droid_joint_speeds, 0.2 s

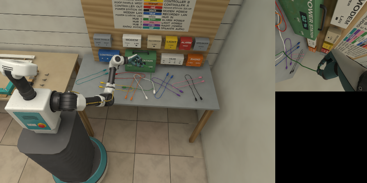R joints 33 30 81 -36 -75 -16, 497 -617 1098, -30 -88 -38, 94 -33 3, 2, tips 14 34 124, 16 58 126, 7 45 63, -10 42 57, -22 41 52. Torso joints 373. Base. Camera -578 -587 2168, 60 0 -80, 2 -100 1

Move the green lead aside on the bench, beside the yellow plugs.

[0.27, 0.24, -0.02, 0.09, -0.07, -0.26, 1.00, 0.000, 0.000, 0.000, 0.000, 0.000, 0.000, 0.000, 0.000, 0.000, 0.000, 0.000, 0.000, 0.000, 0.000, 0.000, 0.000, 0.000, 0.000, 0.00]
